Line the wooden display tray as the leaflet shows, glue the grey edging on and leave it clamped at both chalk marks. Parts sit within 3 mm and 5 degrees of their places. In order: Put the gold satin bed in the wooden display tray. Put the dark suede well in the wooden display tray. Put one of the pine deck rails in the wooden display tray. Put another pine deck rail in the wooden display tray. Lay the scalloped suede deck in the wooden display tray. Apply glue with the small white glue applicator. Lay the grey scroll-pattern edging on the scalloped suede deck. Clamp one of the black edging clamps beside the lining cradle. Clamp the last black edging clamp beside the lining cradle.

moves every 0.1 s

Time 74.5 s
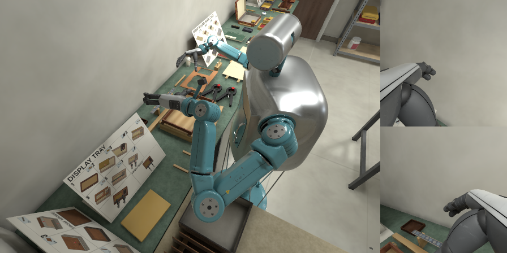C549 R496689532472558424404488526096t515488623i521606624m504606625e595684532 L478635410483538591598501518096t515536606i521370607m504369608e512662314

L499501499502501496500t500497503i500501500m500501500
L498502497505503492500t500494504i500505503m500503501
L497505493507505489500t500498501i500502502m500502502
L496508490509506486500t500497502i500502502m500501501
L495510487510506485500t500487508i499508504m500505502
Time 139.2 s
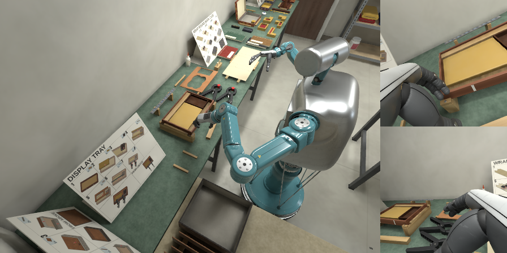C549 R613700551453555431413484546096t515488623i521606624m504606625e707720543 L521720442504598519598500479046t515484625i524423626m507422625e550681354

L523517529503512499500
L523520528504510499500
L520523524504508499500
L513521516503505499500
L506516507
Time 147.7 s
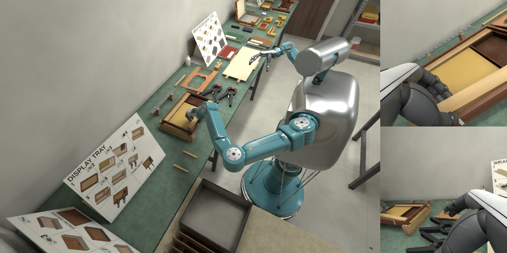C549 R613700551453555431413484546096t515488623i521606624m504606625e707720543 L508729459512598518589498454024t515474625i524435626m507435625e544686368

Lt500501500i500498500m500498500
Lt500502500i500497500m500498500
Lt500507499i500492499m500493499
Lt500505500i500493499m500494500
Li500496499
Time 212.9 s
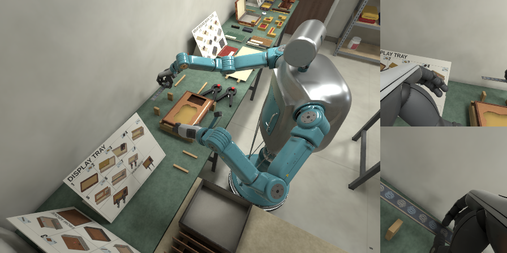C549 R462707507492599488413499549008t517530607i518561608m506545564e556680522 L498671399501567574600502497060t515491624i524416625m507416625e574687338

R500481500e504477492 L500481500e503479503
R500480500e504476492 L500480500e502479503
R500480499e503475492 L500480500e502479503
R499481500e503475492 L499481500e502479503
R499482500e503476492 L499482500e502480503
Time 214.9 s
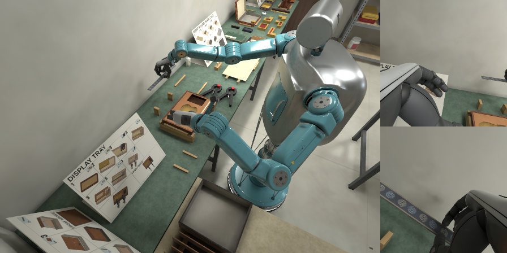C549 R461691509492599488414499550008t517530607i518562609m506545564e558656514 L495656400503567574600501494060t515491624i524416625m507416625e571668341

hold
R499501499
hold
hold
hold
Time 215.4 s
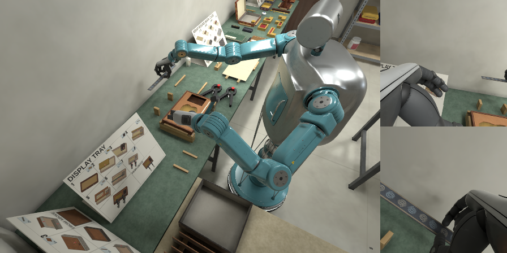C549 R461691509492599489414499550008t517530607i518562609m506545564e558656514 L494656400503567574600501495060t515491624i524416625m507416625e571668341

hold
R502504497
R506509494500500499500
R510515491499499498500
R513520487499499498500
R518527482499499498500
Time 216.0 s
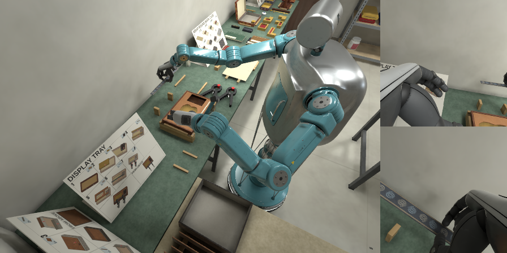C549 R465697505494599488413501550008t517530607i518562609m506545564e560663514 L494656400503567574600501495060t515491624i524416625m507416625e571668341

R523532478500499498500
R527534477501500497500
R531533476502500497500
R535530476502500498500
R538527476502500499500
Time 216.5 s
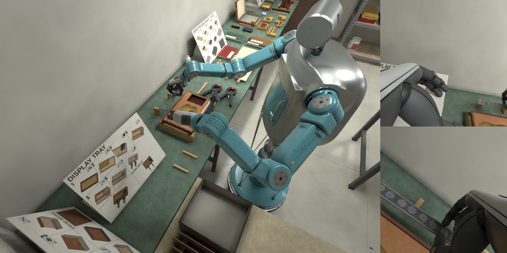C549 R480714493498599490413503549008t517530607i518562609m506545564e570681513 L494656400504567574600501495060t515491624i524416625m507416625e571668341

R541521476502500499500
R543516476502499500500
R544509477e524522508
R546505478500500501500e521516513
R545505479498500501500e522516509
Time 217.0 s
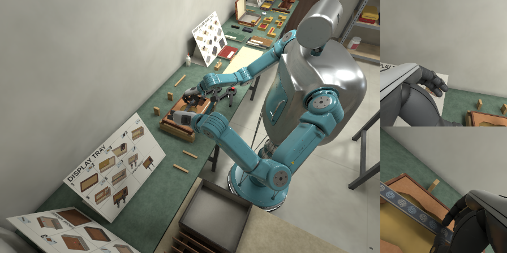C549 R504721481496600492413500549008t517530607i518562609m506545564e583695515 L494656400504567574600501495060t515491624i524416625m507416625e571668341

R542507481498500501500
R528512487498500501500
R513515494
R504510498
R501504500
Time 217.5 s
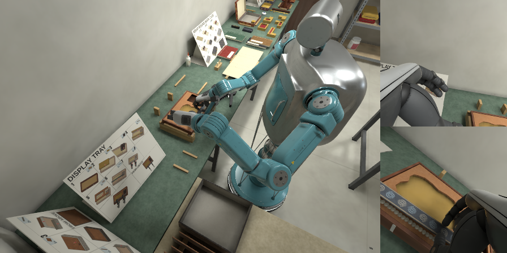C549 R517727475494599490413500549008t517530607i518562609m506545564e592701516 L494656400503567574600501495060t515491624i524416625m507416625e571668341

hold
hold
R499504499498501499500
R499509498497502498500
R500511498497502499500
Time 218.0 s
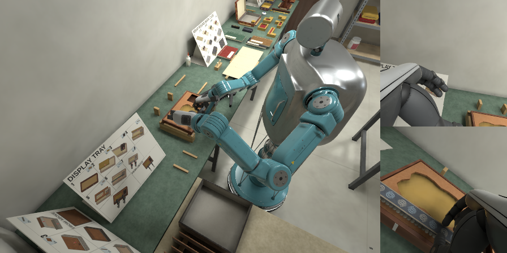C549 R516729475496599487414503551008t517530607i518562609m506545564e593701516 L494656400503567574600501495060t515491624i524416625m507416625e571668341

R500511499
R500510500
R500508500
R500504500
hold
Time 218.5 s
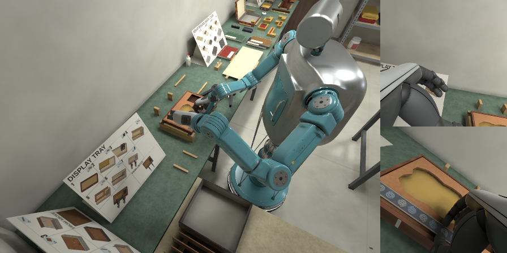C549 R516733474495599486414503551008t517530607i518562609m506545564e594702515 L494656400503567574600501495060t515491624i524416625m507416625e571668341

hold
Rt500501499i500497499
Rt500499500i500499500
Ri500501500
Rt500498500i500502500
Rt500497500i500503500
Rt500497500i500504500
Rt499494500i499507499m500499504
Rt499497500m500500506
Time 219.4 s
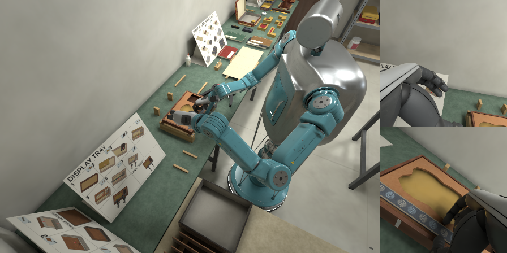C549 R516733474495599486414503551016t517525607i517568608m506544566e594702515 L494656400503567574600501495060t515491624i524416625m507416625e571668341

Rm500500506
Rt500500499m500500506
hold
hold
R500492500m500500501
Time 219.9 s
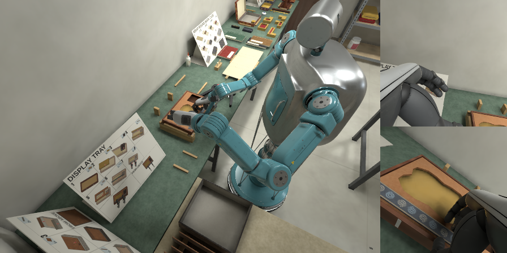C549 R516733474496599486414503551018t517524606i517571608m506544573e594702516 L494656400503567574600501495060t515491624i524416625m507416625e571668341

R500482500501499499500m500500501
R500471500502495497500
R500465500503490495500e480486506
R500466502505487494500e474480514
R502472503506485493500e472475520
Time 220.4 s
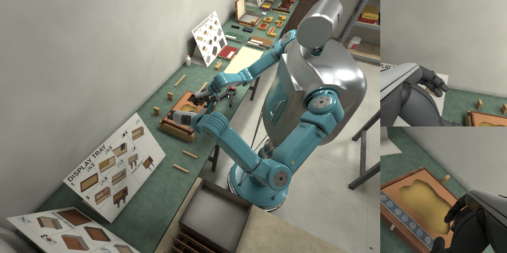C549 R517717475504600492408507538018t517524606i517571608m506544574e586697518 L494656400503567574600501495060t515491624i524416625m507416625e571668341

R503478504506484492500e476476520
R504483505506484491500e482480513
R505489505506484491500
R505492505506483492500
R505495506506483492500
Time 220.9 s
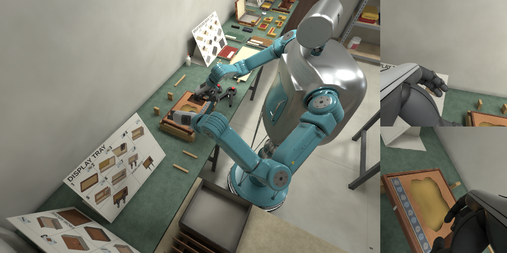C549 R520710478519598507402518509018t517524606i517571608m506544574e577687525 L494656400503567574600501495060t515491624i524416625m507416625e571668341

R506498506506484492500
R506500506506484492500
R507501507506484492500
R507501507506484492500
R507502507506484492500
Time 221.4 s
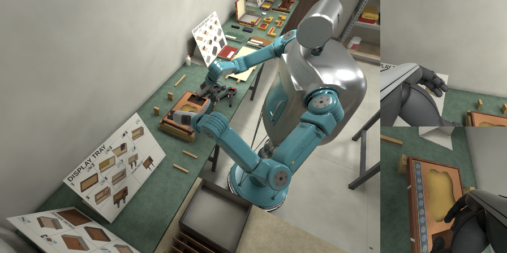C549 R524710483528593526407532483018t517524606i517571608m506544574e575683528 L494656400503567574600501495060t515491624i524416625m507416625e571668341

R507502507506484493500
R508503507505483493500e496490511
R508503507505483493500e494483516
R508502508505483493500e493481517
R508503507504483493500e496486513
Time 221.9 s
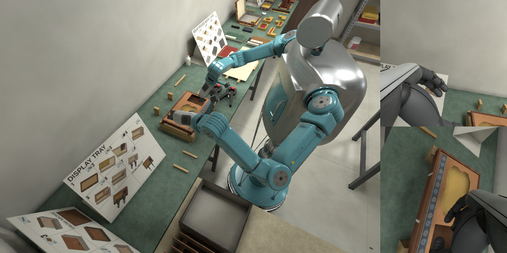C549 R528711487528585544421546460018t517524606i517571608m506544574e572677534 L494656400503567574600501495060t515491624i524416625m507416625e571668341

R509503507504483494500e497488511
R508502507504483494500e497486511
R509503508504483494500e498490509
R509503508503483494500
R509503507503482494500
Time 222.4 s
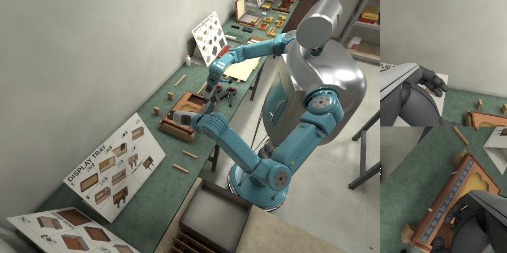C549 R532713492520579558443557441018t517524606i517571608m506544574e571672539 L494656400503567574600501495060t515491624i524416625m507416625e571668341

R508503507503482494500
R509503508503482494500
R510503508503482494500
R509503509502483494500
R510504509502483494500
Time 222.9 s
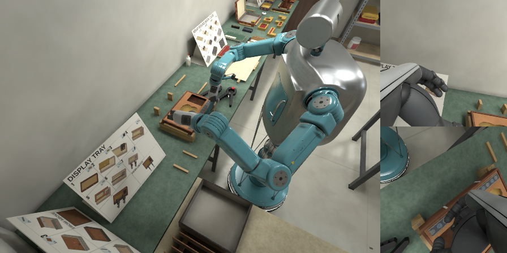C549 R537714497507575566471565430018t517524606i517571608m506544574e573670543 L494656400503567574600501495060t515491624i524416625m507416625e571668341

R510504509502482494500
R510504509501482494500
R510503509500482494500
R511503510499482493500
R512503511499482493500
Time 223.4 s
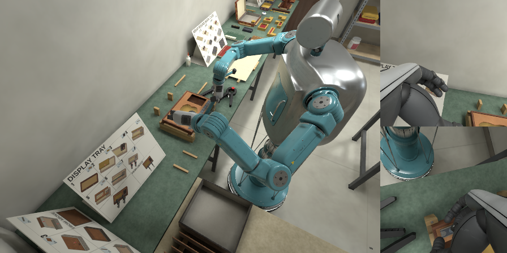C549 R542716502493574567503567426018t517524606i517571608m506544574e576669548 L494656400503567574600501495060t515491624i524416625m507416625e571668341

R511504512499483493500
R511504511498483493500
R512504512497483493500
R512503513497483493500
R512503513496483493500
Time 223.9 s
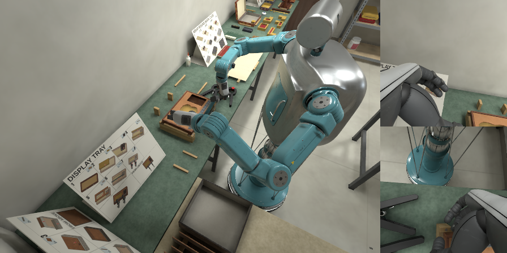C549 R548718508482579559535561429018t517524606i517571608m506544574e581668555 L494656400503567574600501495060t515491624i524416625m507416625e571668341

R512503513494484493500
R513503514492485492500
R514504515492486492500
R514504515491486492500
R513503516489487491500
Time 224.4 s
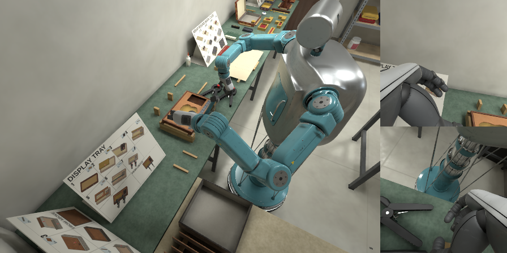C549 R555720515480589541562544435018t517524606i517571608m506544574e589666563 L494656400503567574600501495060t515491624i524416625m507416625e571668341

R513503516488489491500
R512505516487490491500
R512507515487490491500
R511510513487490491500
R509515512487489491500
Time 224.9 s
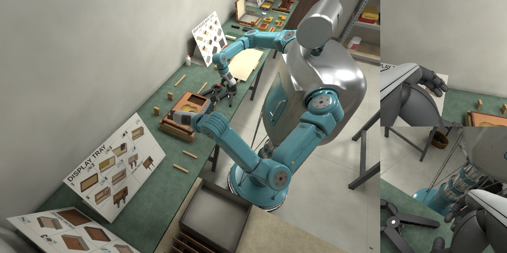C549 R561725522490598515579517441018t517524606i517571608m506544574e597664570 L494656400503567574600501495060t515491624i524416625m507416625e571668341

R507519511487490491500
R504521507489492492500
R502519503492494495500
R501512501496496497500
hold
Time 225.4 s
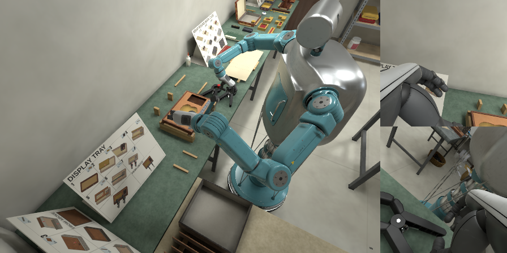C549 R563733524500600499587499450018t517524606i517571608m506544574e598668568 L494656400503567574600501495060t515491624i524416625m507416625e571668341

hold
hold
Rt500499502i500501502m500500501
Rt501494509i500508510m499501511
Rt502482517i502521517m499514535
Rt499472516i503530514m499537547
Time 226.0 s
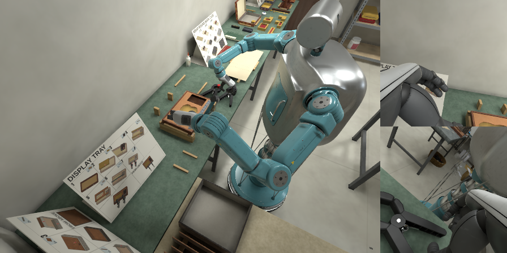C549 R563733524500600500587500450039t518513619i517586623m505548598e598668568 L494656400503567574600501495060t515491624i524416625m507416625e571668341

Rt500471508i505525505m501557538
Rt498481500i503513499m501544517
Rt498491498i504504499m501527502
Rm501513499
hold
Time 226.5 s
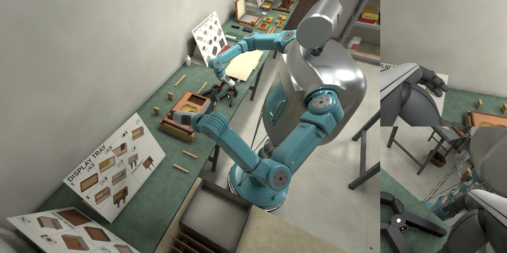C549 R563733524500600500587500450096t515488623i523605624m506604625e598668568 L494656400503567574600501495060t515491624i524416625m507416625e571668341

R500501500
R499509501
R498517501500499500500
R498520501
R499520500
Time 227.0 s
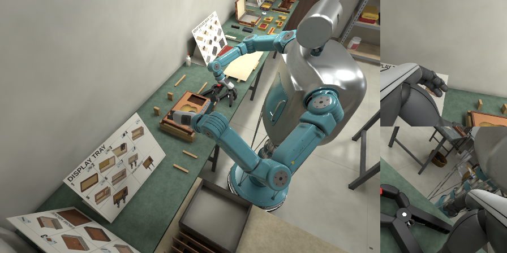C549 R562740525500600500587500451096t515488623i523606624m507606625e597670566 L494656400503567574600501495060t515491624i524416625m507416625e571668341

R500519501
R500517500
R500515500
R500511500
R500506500
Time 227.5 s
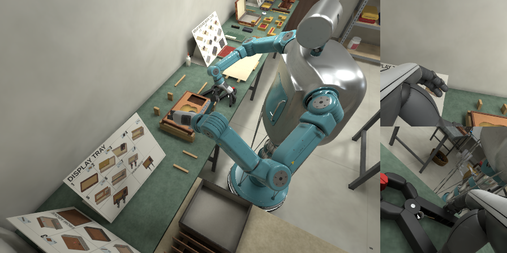C549 R562748525500600500587500451096t515488623i523606624m507606625e596674564 L494656400503567574600501495060t515491624i524416625m507416625e571668341

hold
hold
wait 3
Rt500507502i501498501m500497501
Rt500513501i501492501m500491500
Rt500516501i500488501m500488500
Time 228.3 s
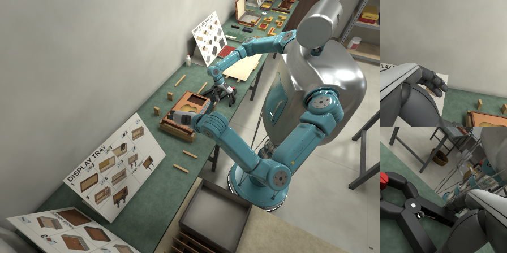C549 R562748525500600500587500451092t515495624i524600626m507603625e596674564 L494656400503567574600501495060t515491624i524416625m507416625e571668341

Rt500507501i500488500m500501500
Rt500507502i500500501m500497501
Rt501523502i499493502m500488501
Rt502540499i499484503m499479500
Rt502544497i498478502m499476499
